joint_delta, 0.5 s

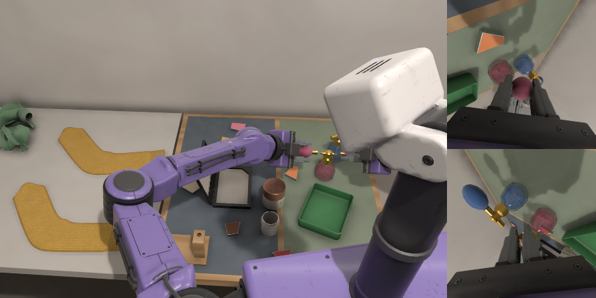R joints 125 71 40 124 42 25 165, 555 -210 94, 71 42 -57, -68 19 -71, 11. L joints 89 25 78 87 -69 -24 -67, 587 -99 91, 31 -79 -52, 68 -20 70, 33. Torso joints 663. Base. Camera -184 234 876, 72 -10 -69, -16 -99 -1

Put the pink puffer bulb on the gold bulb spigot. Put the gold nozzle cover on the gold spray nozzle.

R476497520500471503525489 L501492496496492506508468 T499 B500500500
